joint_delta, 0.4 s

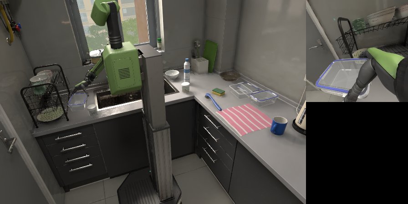R joints -40 76 72 46 119, 366 -488 989, 21 73 -65, 97 -23 5, 96, tips 16 -26 117, 21 112 120, 3 106 124, -13 108 121. Torso joints 825. Base. Camera 159 1035 1710, -22 -83 -51, -95 30 -8

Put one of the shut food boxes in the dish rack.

R550464377498568500t498529508i499472506m500489501r501497501 B500500500
